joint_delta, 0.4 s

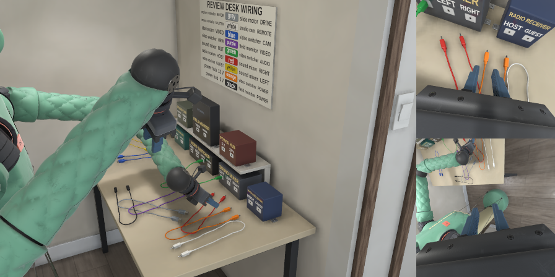R joints 120 100 -82 117 -48 105 -154, 437 -566 546, 8 52 -85, 16 -85 -50, 30. L joints 76 11 -101 98 -151 86 102, 785 -162 62, 70 8 -71, 11 -99 0, 28. Torso joints 712. Base. Camera 200 -1352 890, 40 83 -39, 90 -44 -1

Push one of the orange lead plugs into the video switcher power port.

R500500500499500500499500 L488492500435492456479500
